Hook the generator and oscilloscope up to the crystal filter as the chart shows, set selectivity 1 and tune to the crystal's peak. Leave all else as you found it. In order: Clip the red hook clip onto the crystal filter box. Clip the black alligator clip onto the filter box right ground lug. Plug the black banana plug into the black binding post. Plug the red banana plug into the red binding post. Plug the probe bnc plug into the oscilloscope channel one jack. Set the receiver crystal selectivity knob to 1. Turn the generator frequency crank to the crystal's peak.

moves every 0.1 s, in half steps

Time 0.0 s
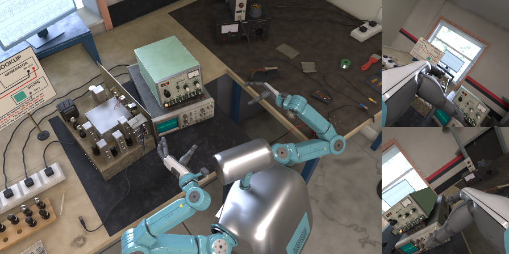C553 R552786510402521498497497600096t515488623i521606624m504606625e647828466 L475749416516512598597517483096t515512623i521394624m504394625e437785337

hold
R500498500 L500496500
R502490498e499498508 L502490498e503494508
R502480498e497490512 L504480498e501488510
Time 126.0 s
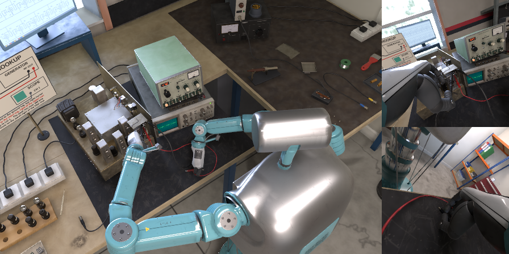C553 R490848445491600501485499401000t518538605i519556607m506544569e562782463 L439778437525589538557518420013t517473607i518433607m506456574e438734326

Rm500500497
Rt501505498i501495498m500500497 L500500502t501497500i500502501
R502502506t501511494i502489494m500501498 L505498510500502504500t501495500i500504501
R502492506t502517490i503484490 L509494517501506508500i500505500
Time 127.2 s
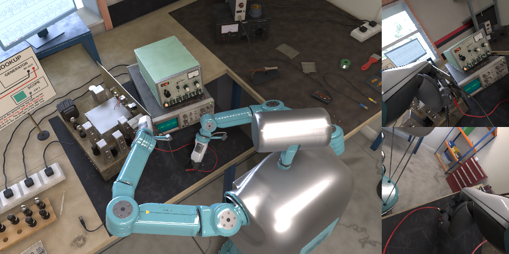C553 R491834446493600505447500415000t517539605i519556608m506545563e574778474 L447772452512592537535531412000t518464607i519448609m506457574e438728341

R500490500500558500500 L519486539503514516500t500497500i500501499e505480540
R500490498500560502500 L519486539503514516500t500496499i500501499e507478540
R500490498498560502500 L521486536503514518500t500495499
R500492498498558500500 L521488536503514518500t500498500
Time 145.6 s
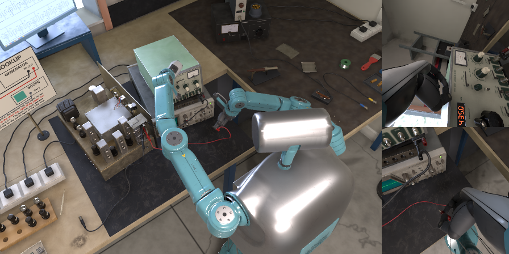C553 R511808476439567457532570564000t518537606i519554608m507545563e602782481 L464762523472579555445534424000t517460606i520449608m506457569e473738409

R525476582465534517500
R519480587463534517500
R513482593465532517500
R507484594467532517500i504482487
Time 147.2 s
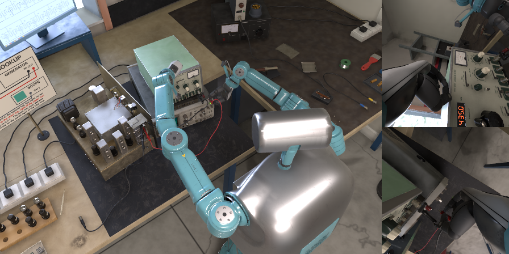C553 R505799511411532467530595510000t518537606i519554608m507545563e597778482 L464762523472579555445534424000t517460606i520449608m506457569e473738409

hold
R498502502
R494502502
R490500503
R484500505500502500500
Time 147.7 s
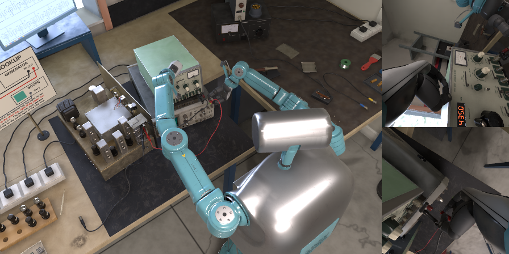C553 R504799511411532467530595510000t518537606i519554608m507545563e596778482 L464762523472579555445534424000t517460606i520449608m506457569e473738409

R480502506
R482502505500502500500t502517490i504482486 Li500501499
R488500505500502500500
R494500504
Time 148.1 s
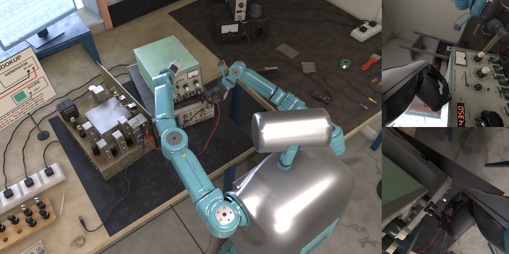C553 R501799512411532468530595509000t518537606i519554608m507545563e593777482 L464762523472579555445534424000t517460606i520449607m506457569e473738409

R498502502
hold
hold
R498502506496498500500
R497502510494496498500
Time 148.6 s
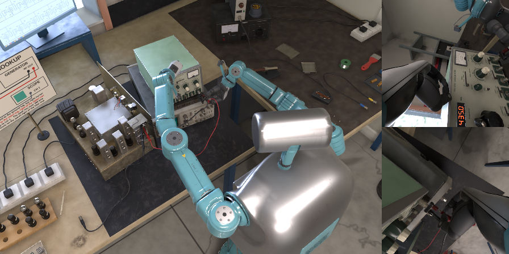C553 R501799512411531467530595508000t518537606i519554608m507545563e592777482 L464762523472579555445534424000t517460606i520449607m506457569e473738409

R495500510
R495500508
R497502508t503518489i504482487
hold
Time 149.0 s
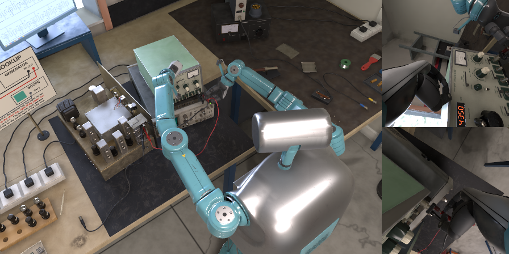C553 R500799513411531466531595507000t517537606i519554608m507545563e590775482 L464762523472579555445534424000t516460605i520449607m506457569e473738409

R498502506500500500500
hold
hold
R497500508
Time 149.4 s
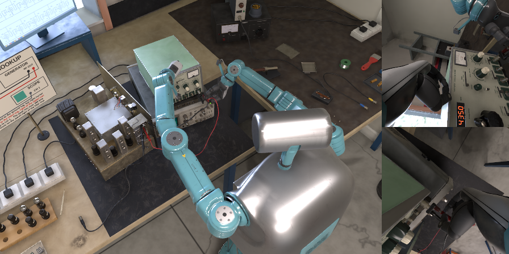C553 R500799513411531466531595507000t517537606i519554608m507545563e590775482 L464762523472579555444534424000t516460605i520449607m506457569e473738409

R495500510
R495500510
hold
hold
R495500510
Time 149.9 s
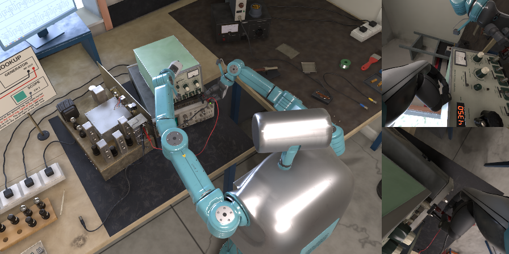C553 R500799514412531466531595507000t517538606i519554608m507545563e589774482 L464762523472578555444534424000t516460605i520449607m506457569e473738409

R495500512
R495500512
hold
hold
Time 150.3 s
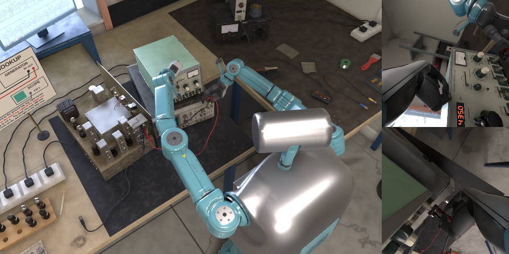C553 R500799515411531466531595507000t517538606i519554608m507545563e588774482 L464762523472579555444534424000t516460605i520449607m506457569e473738409

Lt501500500
R496500506
R495500508
R493500511
hold
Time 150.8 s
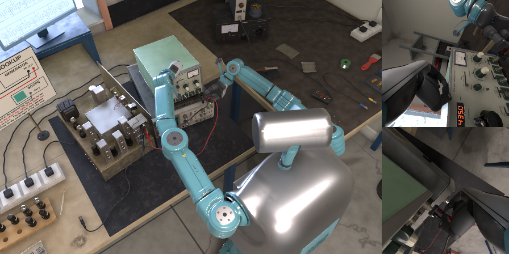C553 R499799515412531466531595507000t516538606i519554608m507545563e588773482 L464762523472578556444534424000t516460605i520449607m506457569e473738409

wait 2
R496498506
R496498504
R498498502
R498498500
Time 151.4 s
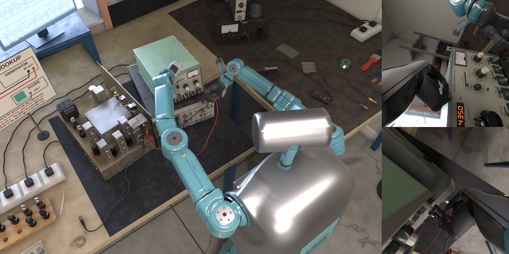C553 R499799515411531466531595507000t517538606i519554608m507545563e588774482 L464762523473579555445534424000t516460605i520449607m506457569e473738409

hold
R498500500
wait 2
Rt502509495i502490494
R498502502t499500500i500499500
Rt500499500i500501500
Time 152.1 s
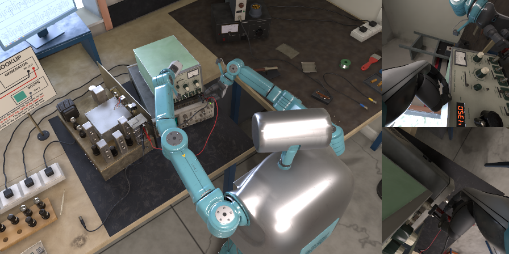C553 R500799515411531466531595507000t517537606i519555609m507545563e588774482 L464762523472579555445534424000t517460605i520449607m506457569e473738409

Rt500498500i500501500
Ri500502499 Li500502499
Rt500497500i499502500 Lt501499500
R498502502t500491500i498510499m500499504
Rt500491500i499512499m500500506
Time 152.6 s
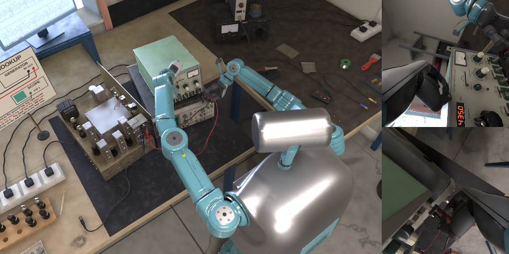C553 R499799515411531466531595507005t517532606i518560608m507544564e588774482 L464762523472579555445534424000t517460605i519449607m506457569e473738409

Ri499508499m500500506
Rm500500506
R504500504m500499505
R513496509
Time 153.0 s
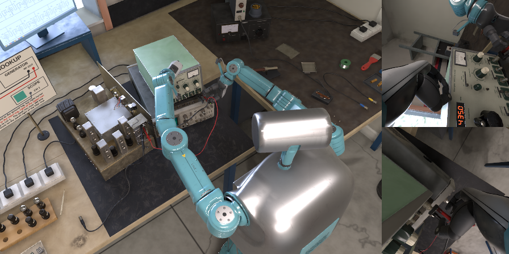C553 R500799515411531466531595507014t517526606i517568607m507544572e588774482 L464762523472579555445534424000t517460605i519449607m506457569e473738409

R527492512m500500502
R543486513
R558484497502498500500
R570482468506494500500
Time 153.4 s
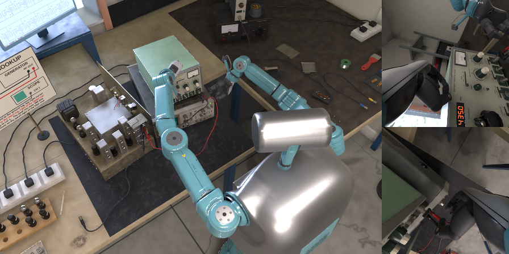C553 R508796516412532466531595508014t517526606i517568607m507543574e596775484 L464762523472579555445534424000t517460605i519449607m506457569e473738409

R565482461516486501500
R550482476530476500500
R536482493540468499500
R526482502542464501500
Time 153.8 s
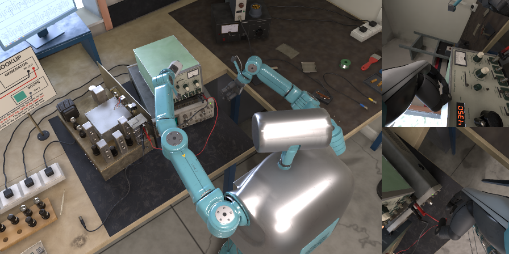C553 R520792510417539460528591532014t517526606i517568607m507543574e609777484 L464762523472579555445534424000t517460605i519449607m506457569e473738409

R525482506542464501500
R525484506544466501500
R522484504544466501500
R522484504544464501500
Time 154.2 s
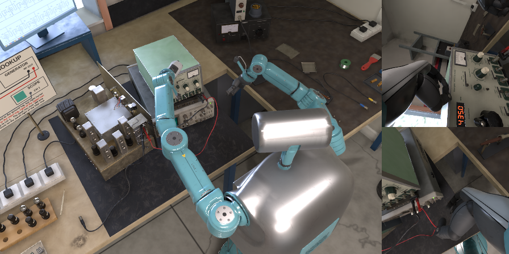C553 R526789511428553455515575565014t517526606i517568607m507543574e616775485 L464762523472579555445534424000t517460605i519449607m506457569e473738409

R522482504544464501500
R524484504544466501500
R524484504542466501500 L500502502
R524482504542466501500 L502492498
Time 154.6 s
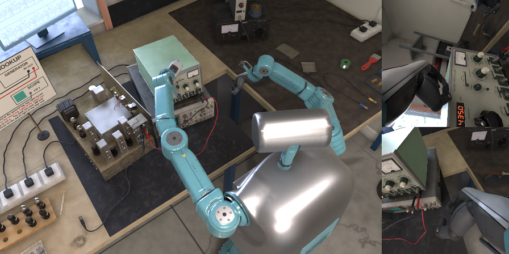C553 R531786511439566457497552585014t517526606i517568607m507543574e623773484 L464762523472579555445534424000t517460605i519449607m506457569e473738409

R524482502544466501500 L505476490500502500500
R524482500544466501500e546484492 L508458477
R524484498542466501500 L517458461e453448458
R524484500542466501500 L528474444
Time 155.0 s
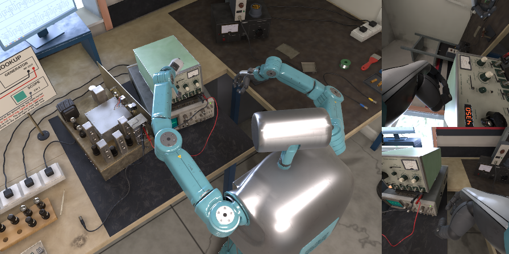C553 R537782512449580468471519594014t517526606i517568607m507543574e632769483 L466755518472578556444534425000t517461606i519449607m506457569e466731404

R524484500542468501500 L535492429
R524484500542468501500 L538498423
R524486500538468499500 L536498427e479430437
R520490500530474500500 L529498440e494440452
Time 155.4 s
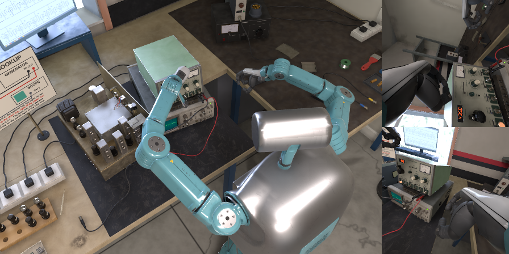C553 R543779513455588483449491586014t517526606i517568607m507543574e642767480 L474754503472578556444534425000t517461606i519449607m506457569e457717389

R514492501522482500500 L521498460e499460466
L511500481
hold
hold
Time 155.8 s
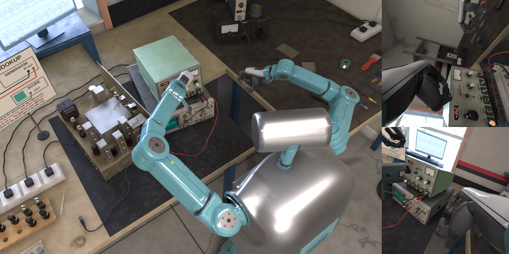C553 R544778513457589488442483580014t517526606i517568607m507543574e645766478 L476754498473579556444534425000t517461606i519449607m506457569e457711385

hold
hold
hold
R502500498
hold
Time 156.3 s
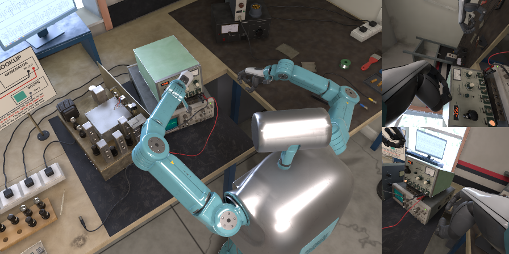C553 R544778513457589488443483580014t517526606i517568607m507543574e645766478 L476754498473579555444534424000t517461606i519449607m506457569e457712385

L500500498
hold
R500500500
hold
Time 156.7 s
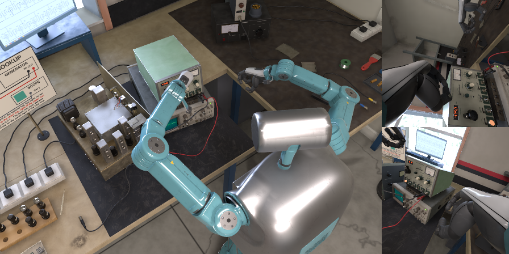C553 R545778513457589488443483580014t517526606i517568607m507543574e645766478 L476754497473579555444534424000t517461606i519449607m506457569e457711385

L489504485502494494500t501502500i500498500m500500501
L473512462501486486500t500509502i499489501m500500502
L455520433502476476500t500512501i498483501m500501504
L439524411503466468500t500512500i498485500
